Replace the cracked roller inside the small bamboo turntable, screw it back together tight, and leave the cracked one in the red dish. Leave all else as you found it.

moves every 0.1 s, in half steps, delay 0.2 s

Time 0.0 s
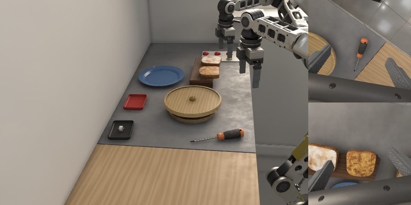C531 R572675644500600500516500401110e638621672 L574657537500600500516500401110e615614479

hold
R500496500 L500496500
R500486500e500486500 L500488500e500486500
R500474500e500472500 L500474500e500472500
R500462500e500462500 L500462500e500462500
R500454500e500458500 L500454500e500458502
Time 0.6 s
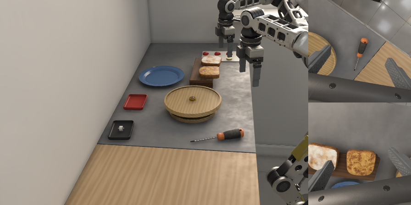C531 R572673644500600500516500401110e638620672 L573655537500600500515500401110e615613479

R500448500e500454498 L500448500e500456502
R500454500e500456498 L500452500e500458502
R500460500e500460500 L500460500e500460500
R500462500e500460500 L500462500e500460500
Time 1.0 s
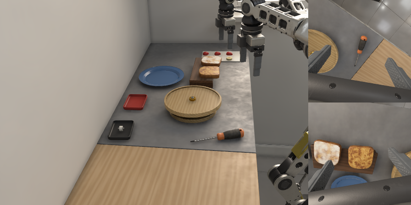C531 R572663644500600500516500401110e638611672 L573644537500600500516500401110e615604479

R500460500e500460500 L500460500e500460500
R500460500e500460500 L500460500e500460500
R500460500e500460500 L500460500e500460500
R500462500e500462500 L500462500e500460500
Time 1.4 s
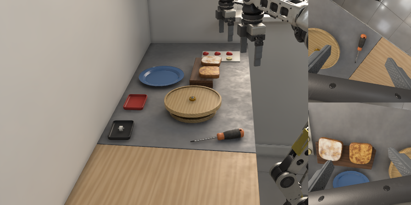C531 R572654644500600500516500401110e639602672 L573635537500600500516500401110e615595480

R500462500e500462500 L500462500e500460500
R500462500e500462500 L500462500e500460500
R500462500e500462500 L500462500e500462500
R500464500e500462500 L500462500e500462500
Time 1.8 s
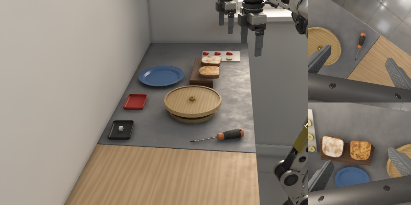C531 R572645644500600500516500401110e638593672 L573626537500600500516500401110e615586480

R500468500e500464502 L500468500e498464498
R500480500e499470504 L500480500e497470496
hold
hold
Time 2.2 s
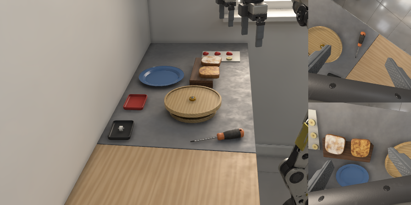C531 R572638644500600500516500401110e638585672 L574619537500600500515500401110e615578480

R500498500
R500496500
hold
hold
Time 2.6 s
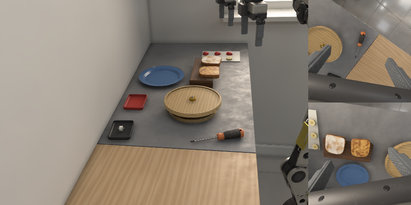C531 R572637644500600500516500401110e638583672 L573619537500600500516500401110e615576479

R500500502
R501500506498502500500
R504502512494504501500
R505502517490504502500
R505506519488504502500
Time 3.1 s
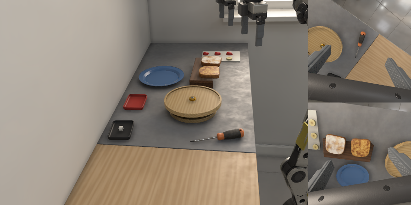C531 R572637645500600499515499401110e639584673 L573619537500600500516500401110e615576479

R507510519486506502500
R507512519484506502500
R504516516482504503500e514552524
R502522510480500501500e508560523
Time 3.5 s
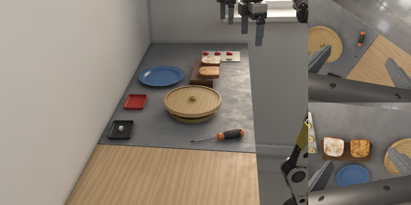C531 R574639649498599489511489401110e642590677 L573619537500600500516500401110e615576479

R498526500478498501500e501562520
R495526491478494501500e493566517
R491526481480490501500e482568513
R488524472480488501500e475566508 L500500500
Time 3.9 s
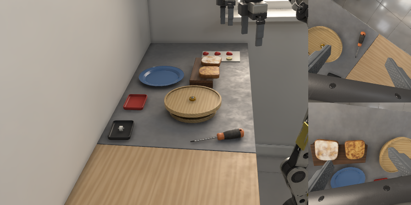C531 R573644650496596473511474404110e644603682 L573619537500600500516500401110e615576479

R482522462482486501500e466560503
R479516457484482500500
R478512451486478502500
R478506447490478502500e448538488 Le500500500
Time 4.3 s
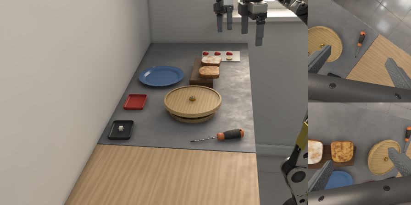C531 R570649643499591459521460411110e639617684 L574619537500600500516500401110e615576479

R477500445492478503500e445526484
R478494447495476505500e449514484
R482494450499478504500e451506481
R485490456501482504500e459506482
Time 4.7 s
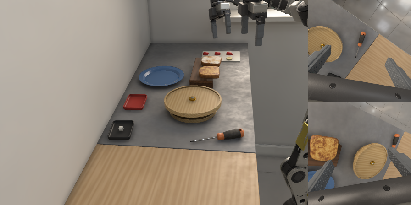C531 R565650632505588453537454419110e628626681 L574619537500600500516500401110e615576479

R488490463501484504500e461502482
R490492471500488502500e472498486
R493492479500490502500e478494489
R496494486500494502500
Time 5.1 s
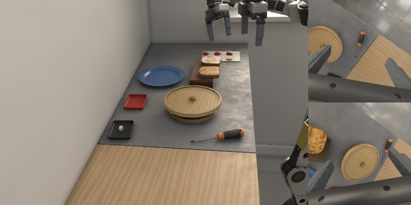C531 R562648623509588454549456425110e618627677 L574619537500600500516500401110e615576479

R499498492
hold
R500500500500500500500
hold
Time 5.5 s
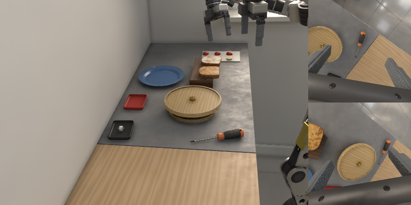C531 R561647620510588454552456427110e615626676 L574618537500600500516500401110e615576479

hold
B504500500
B515500500
B529500500
B537500501
B533500501
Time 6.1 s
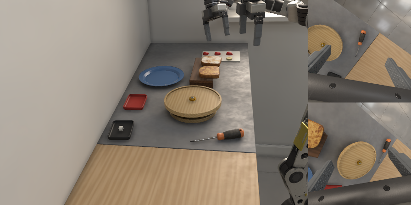C531 R558647620510588454552456427110e612626675 L570618537500600500515500401110e612576479

B519500500
B505500494
B498500481
B497500466
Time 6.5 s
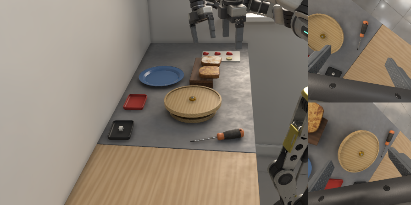C531 R545648618511588455552456427110e599626673 L557619534500600500516500401110e599576477

R498500502 B499500452
R501500504 L498500502 B500500441
B501500433
B500500431
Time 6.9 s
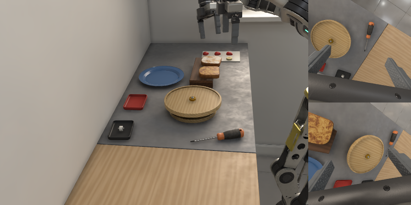C531 R554647630505588454543456421110e611626678 L557619546500600500504500400110e593576483

B500500434
L500500500 B500500441
B500500451
B500500464
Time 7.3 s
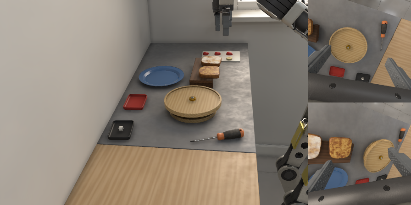C531 R572647650495588453526456414110e638626685 L557618567500600500483500401110e579576498

R498500498 L500500498 B500500480
hold
R497500496 L497500496
hold
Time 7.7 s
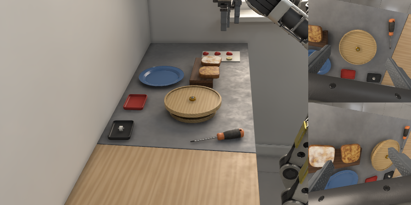C531 R581647658491588454518456412110e653626686 L559618577500600500474500403110e573576507

hold
hold
R478504475519492530500 L492540471499494496500
R456508450535484557495 L483580442500488490491
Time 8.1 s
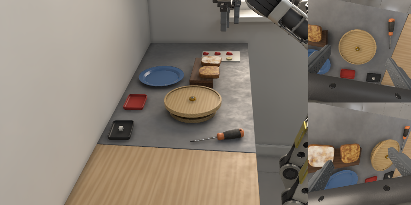C531 R581647657491588454518456412110e652626686 L558618576500600500475500403110e573576507

R452506440544478564500 L481596428502486488500
R456504448546474564491 L481594430500486490493e483542430
R459504454548468562500 L482592432498484490500e490540435
R461502453549466557487 L482590432498484490493e493546438
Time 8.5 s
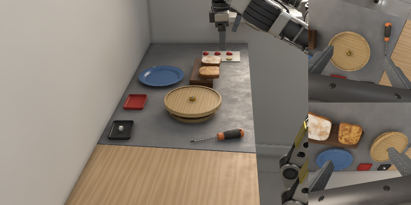C531 R572649647461589475540493409110e656626687 L555635564507600501483502401093e569583496

R462500451551464553500 L479592430500486488500e495550440
R464498453552462551497 L479592430500486488493
R465496455552460549500 L482592432498486490500
R467498454554460546496 L482592432497486490500
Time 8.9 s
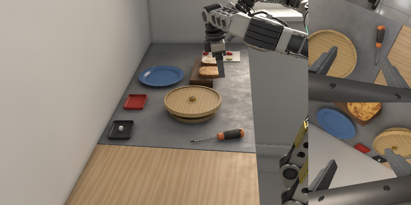C531 R563649637430571492555546430094e656628687 L550655549515599502495503400079e567593482

R469498454554458546500 L482594434496486488500
R471496454554456546497 L480596436498488490500e503544469
R474496451553456544500 L483598444499490492500e503540477
R474496451555456542497 L487594453e500540486
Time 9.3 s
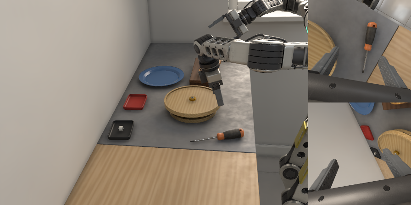C531 R556648627412546490547585474087e652633686 L546676534523597502505501400079e567605472

R475498453555454540500 L492560473
R478498451555452540497
R481500452554452538500 L500500500
R480502450554450536500
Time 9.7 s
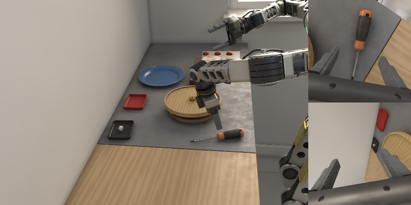C531 R551648616407525472518595525081e650637685 L544692526526597502509500400079e567613468

R482502450554448536500
R484504450552448535500
R487506453549450531500
R487506455547452529500
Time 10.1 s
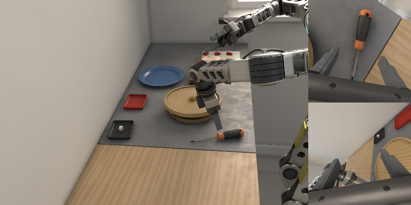C531 R546649605417517446476576561081e645636684 L544692526526597502509500400079e567613468

R487508455547448527500
R487510455551444527500
R487512457553442526500
R489514457552442522500
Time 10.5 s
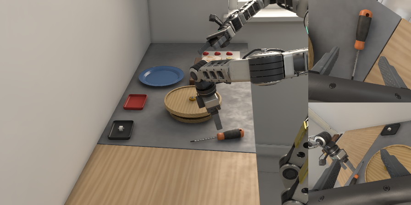C531 R543650595439524425437542565081e632619682 L544692526526597502509500400079e567613468

R492514459551440518500
R490514461551440516500
R494512473536456511500
R498504488515482504500
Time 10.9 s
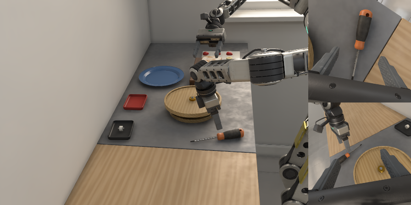C531 R541653586469549418408507538081e616600668 L544692526526597502509500400079e567613468

hold
hold
L508532501500498500466
L518566501500496500500
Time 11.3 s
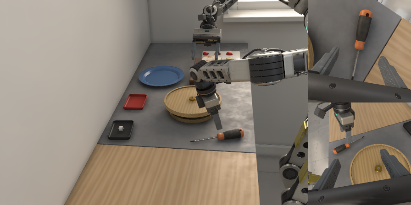C531 R540654583479557421403500526081e609595660 L544692526526597502509500400079e567613468

L523572503
L519560503
L512546502
L508532501
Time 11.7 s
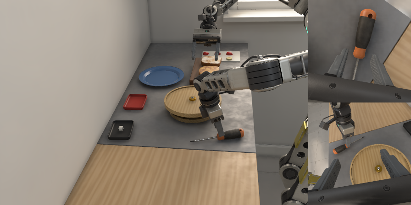C531 R540654583479557421403500526081e610595660 L548705526526597502510500401045e566618469

L504516499
hold
hold
L500498500500500500460
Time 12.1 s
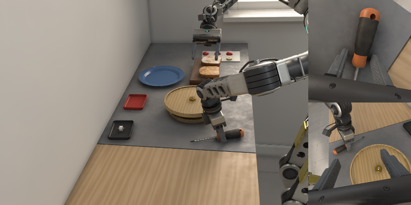C531 R540654583479557421403500526081e610595660 L549710527526597502510500401045e565621470

L500498500500500500460
L500500500500500500468
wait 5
L500468502e503480495
L503434508502496500500e508466489
